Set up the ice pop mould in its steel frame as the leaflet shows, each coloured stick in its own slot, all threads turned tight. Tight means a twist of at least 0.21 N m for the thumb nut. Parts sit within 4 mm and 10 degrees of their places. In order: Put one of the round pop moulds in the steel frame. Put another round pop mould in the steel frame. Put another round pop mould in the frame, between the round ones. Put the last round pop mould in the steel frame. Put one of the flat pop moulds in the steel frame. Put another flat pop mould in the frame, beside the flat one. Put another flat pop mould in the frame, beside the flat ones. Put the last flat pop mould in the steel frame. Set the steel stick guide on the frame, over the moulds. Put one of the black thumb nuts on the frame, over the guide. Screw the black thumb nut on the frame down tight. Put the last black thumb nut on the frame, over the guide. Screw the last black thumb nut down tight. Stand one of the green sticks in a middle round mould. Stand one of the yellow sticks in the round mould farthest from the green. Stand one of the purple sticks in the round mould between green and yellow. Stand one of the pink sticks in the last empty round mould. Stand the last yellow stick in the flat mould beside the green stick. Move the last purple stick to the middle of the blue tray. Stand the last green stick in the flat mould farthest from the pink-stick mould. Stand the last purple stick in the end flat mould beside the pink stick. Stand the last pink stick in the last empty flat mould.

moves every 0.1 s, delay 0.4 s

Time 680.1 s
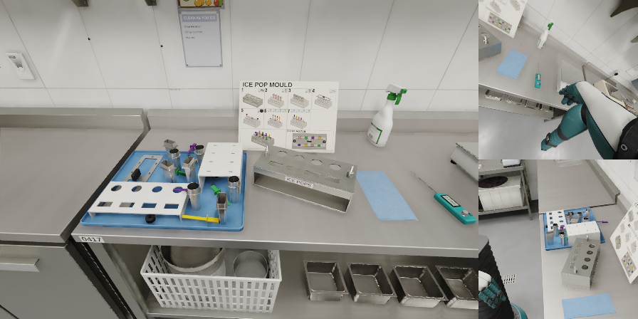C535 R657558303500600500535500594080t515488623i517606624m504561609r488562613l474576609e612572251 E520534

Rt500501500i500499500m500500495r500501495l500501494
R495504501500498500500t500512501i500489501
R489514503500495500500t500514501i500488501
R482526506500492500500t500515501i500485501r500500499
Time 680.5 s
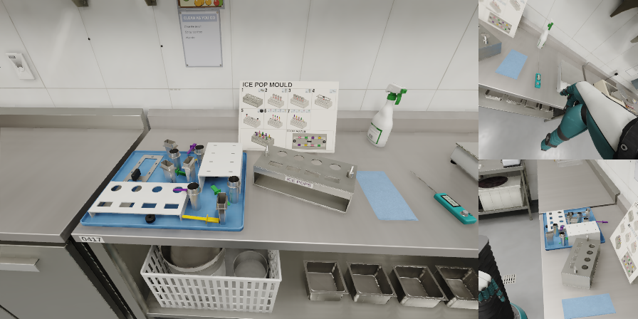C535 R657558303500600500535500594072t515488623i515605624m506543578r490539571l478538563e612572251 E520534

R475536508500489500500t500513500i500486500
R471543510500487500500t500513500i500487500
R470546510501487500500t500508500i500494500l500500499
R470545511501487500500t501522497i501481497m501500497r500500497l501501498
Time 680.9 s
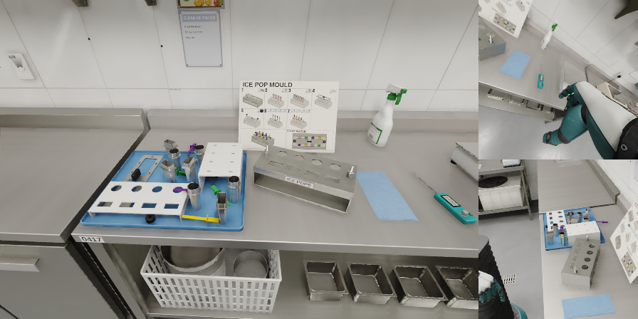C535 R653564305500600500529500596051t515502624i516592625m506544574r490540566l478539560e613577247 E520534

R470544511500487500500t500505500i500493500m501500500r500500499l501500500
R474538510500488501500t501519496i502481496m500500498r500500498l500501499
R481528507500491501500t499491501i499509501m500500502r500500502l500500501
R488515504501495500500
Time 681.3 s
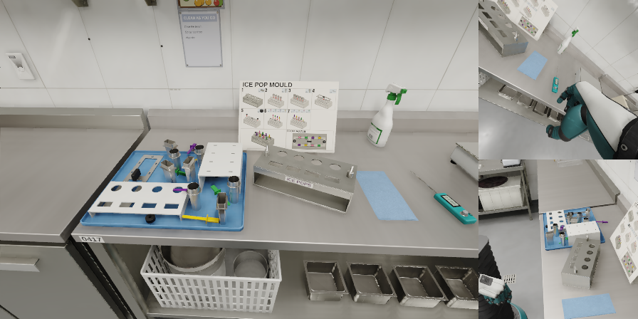C535 R642583310501600500511500599028t515517624i516576625m506544573r490540565l479539559e612590236 E520534

R494505501
hold
hold
hold
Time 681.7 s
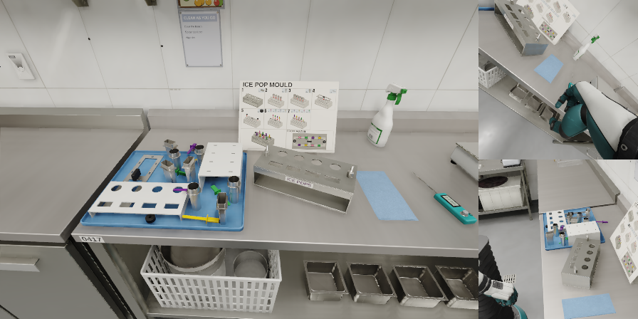C535 R634597313500600500498500600024t515520624i516574625m506543574r490540566l479539559e609598233 E520534

hold
hold
R498496499
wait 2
R498498500
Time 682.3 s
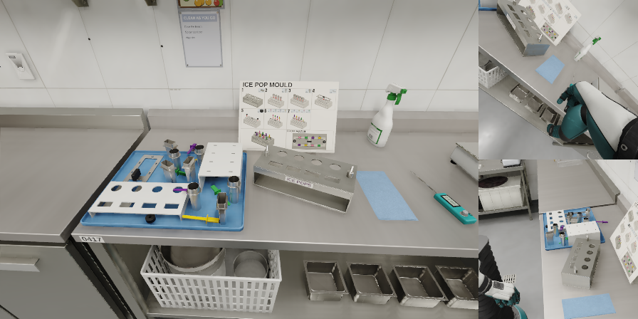C535 R634597313500600500497500600031t515515624i515578625m507544574r490540566l479539560e608598233 E520534

hold
hold
B500501505
B501503514
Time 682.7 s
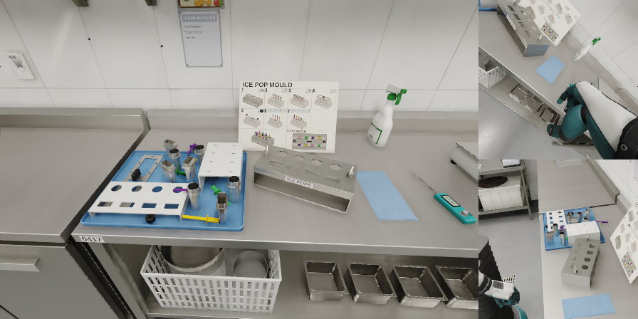C535 R633596313500600500497500600031t515515624i515578625m507544574r490540566l479539560e609598233 E520534

B502506526
B502509537
B502512547
B503514556
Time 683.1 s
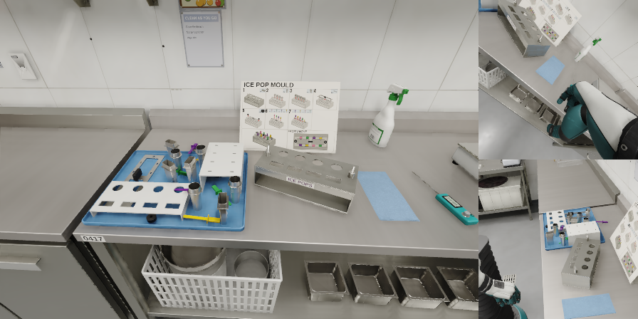C535 R633596313500600501497499600031t515515624i515578625m507544574r490540566l479539560e608598234 E520534

B503516563
B503517570
B504518575
B504519580
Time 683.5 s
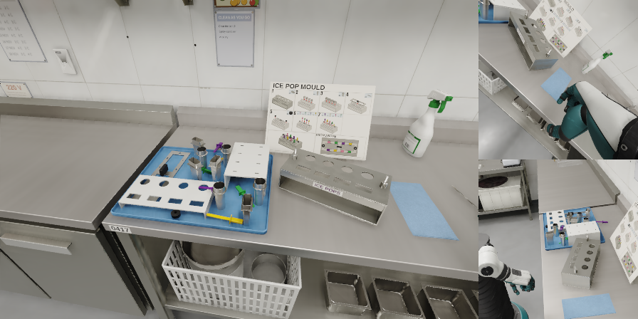C535 R633596313500600501497499600031t515515624i515578625m507544574r490540566l479539560e608598234 E520534

B504519579
B504520580
B503519578
B503518574
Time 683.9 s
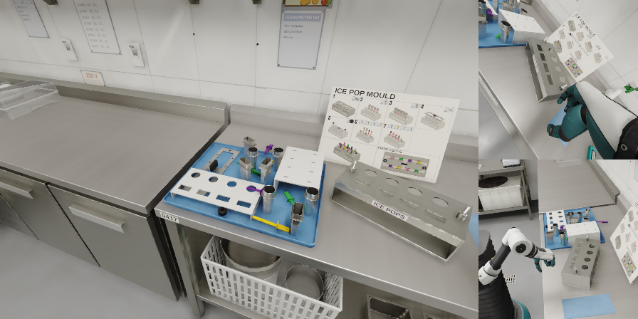C535 R633596313500600500497500600031t515515624i515578625m507544574r490540566l479539560e608598233 E520534

R499498498500500500500 B503517569
B503515563
B503513555
B503511545
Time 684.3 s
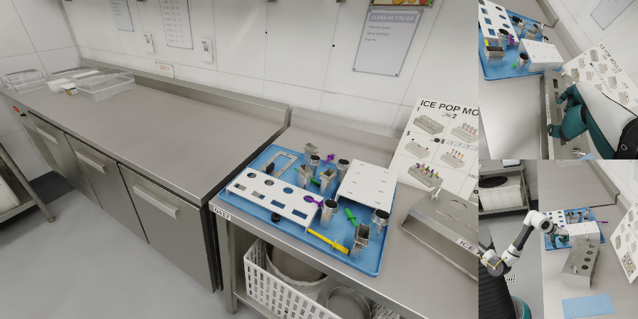C536 R633596313500600500497500600031t515515624i515578625m507544574r490540566l479539560e609598233 E520534

R499498499 B502509535
B501505523
B500503512
hold
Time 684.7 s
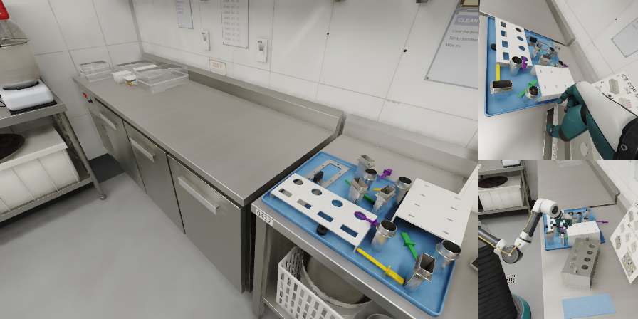C536 R634596313500600500497500600031t515515624i515578625m507544574r490540566l479539560e609598233 E520534

hold
hold
hold
R498498500 E497500
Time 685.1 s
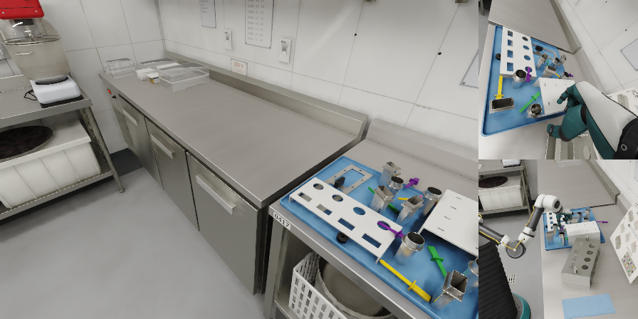C535 R634596313500600500497500600031t515515624i515578625m507544574r490540566l479539560e609597233 E520534

E481502
E453504
E419507
E389509
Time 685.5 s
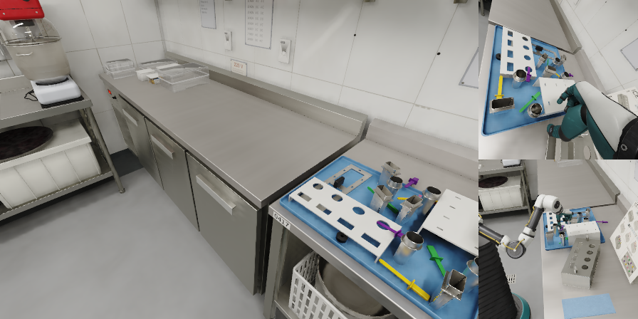C535 R633596313500600500497500600031t515515624i515578625m507544574r490540566l479539560e608598233 E520534

E367511
E359511
E365511
E385509
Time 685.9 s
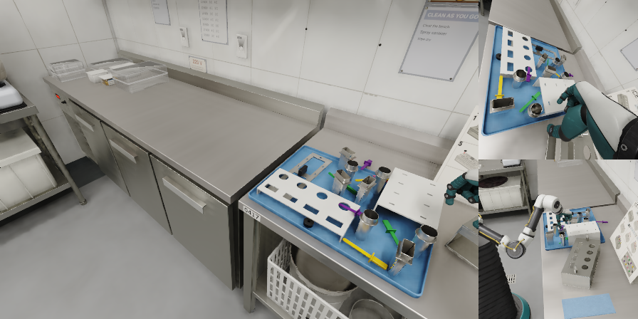C537 R605596347500600500470500595031t515515624i515578625m507544574r490540566l479539560e603597264 E504535

E415507
hold
hold
hold
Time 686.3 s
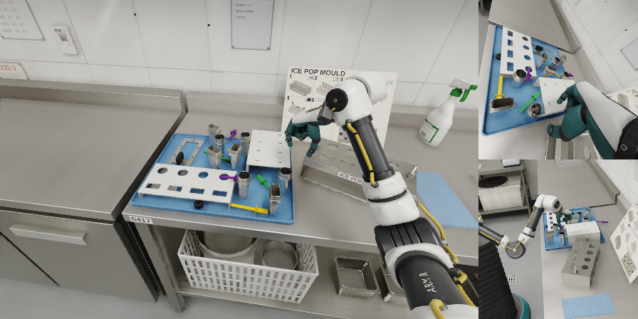C540 R522595387500600500423500564031t515515624i515578625m507544574r490540566l479539560e566596316 E471538

hold
hold
hold
hold
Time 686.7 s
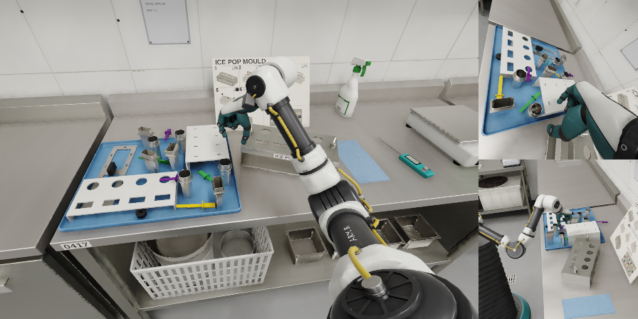C540 R495595389500600500413500550031t515515624i515578625m507544574r490540566l479539560e550596326 E462539

R494509495500497500500
R488519492500493500500
R485524490500491500500
R486520491500492500500
R492511494
R497503497
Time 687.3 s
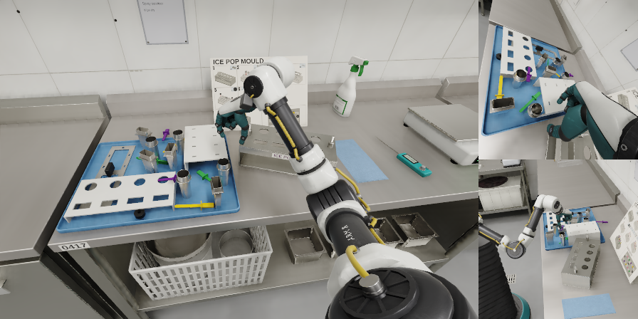C540 R493597388500600500412500547031t515515624i515578625m507544574r490540566l479539560e549598325 E462539

hold
hold
hold
hold
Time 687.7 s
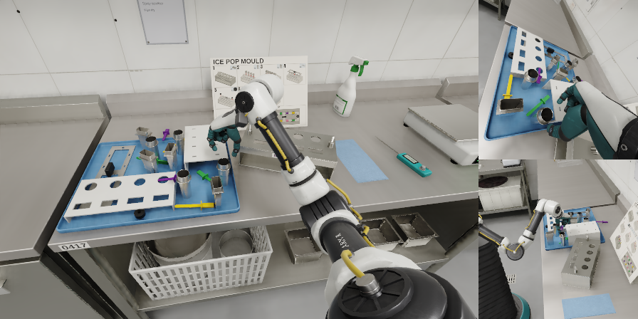C540 R489605385500600500408500539031t515515624i515578625m507544574r490540566l479539560e547602323 E462539

hold
R499509498
R499520497
R499524497
R499520498
R499512499
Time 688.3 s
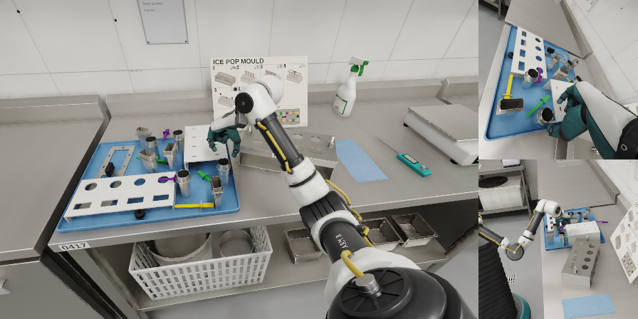C540 R489606386500600500408500539031t515515624i515578625m507544574r490540566l479539560e547602323 E462539

hold
hold
Rt500506500i500495500
hold
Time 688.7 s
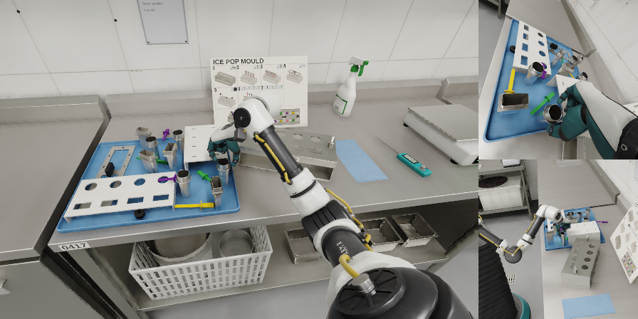C540 R489615385500600500408500539031t515515624i515578625m507544574r490540566l479539560e548606320 E462539

Rt500506500
Rt500504500i500496500
Rt500504500i500496500
Rt500504500
Rt500504500i500496500
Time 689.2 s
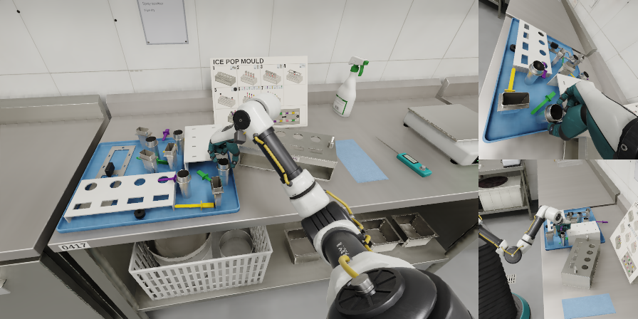C540 R489615385500600500408500539024t515520624i515574625m507544574r490540566l479539560e548606319 E462539

Rt500501500i500499500
Rt501504499i501495499m500500499r500500499l500500499
Rt501508498i501491498m500500497r500500497l500500497
Rt501511498i501489498l501500497
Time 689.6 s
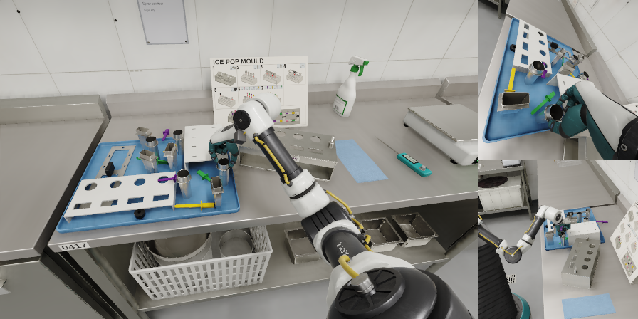C540 R489615385500600500408500539018t515524625i515571625m507544574r490540566l479539560e548606319 E462539

Ri501490498m500500497r500500497
Rt500511498i501489498m500500497r500500497l501501498
Rm500500497l500500498
Rm500500497r500500497l500500498
R500496498m500500497r500500497l500500498
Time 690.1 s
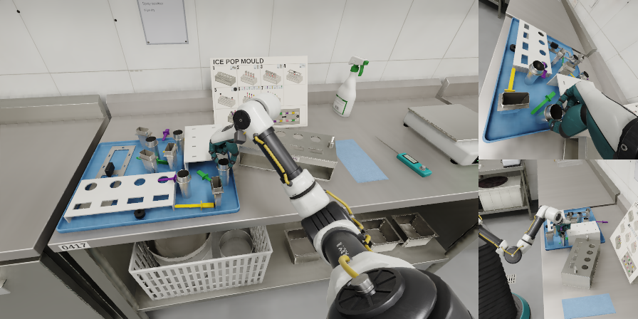C540 R489615385500600500408500539017t515525624i515570625m507544572r490540564l479539557e548606319 E462539

R500487498
R501476500m500500497r500501497l500501498
R507465503500504500500
R514458507500509500500
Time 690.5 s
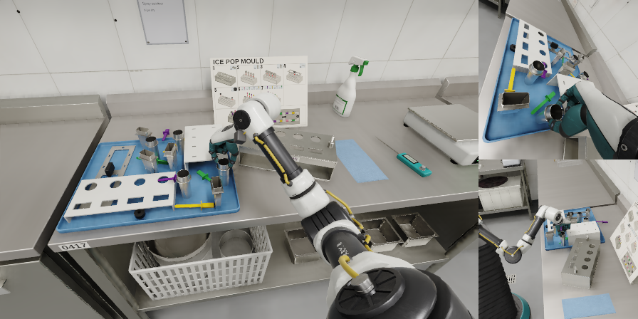C540 R489615385500600500408500539017t515525624i515569625m507544568r490540560l479540554e548606319 E462539

R523455512500513500500m500501498r499501499l500501499
R531459516500517499500
R539469522500522499500
R544481525500526500500r500501499
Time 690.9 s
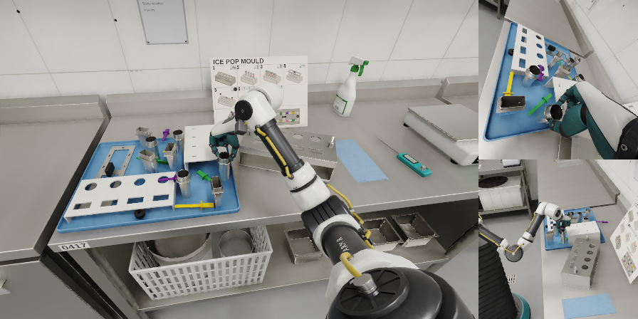C540 R491605386500600500410500543017t515525624i515569625m507544565r491541557l479541552e550600324 E462539

R547490526501527500500
R547495526501527500500
R547498526500528500500
R546498526500528500500
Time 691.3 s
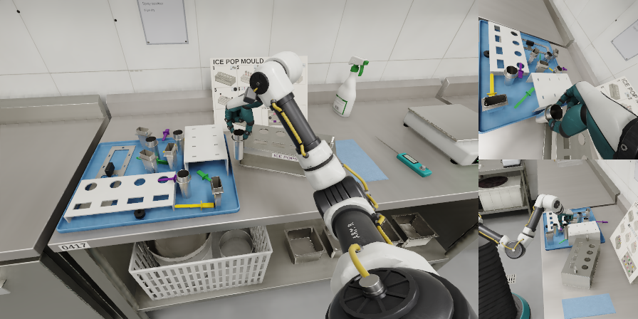C540 R505591395500600499425501566017t515525624i515569625m507545563r490542557l478541551e558590327 E462539

R547498527500528499500
R547498527501527499500
R546499526501527499500
R545498525501526499500
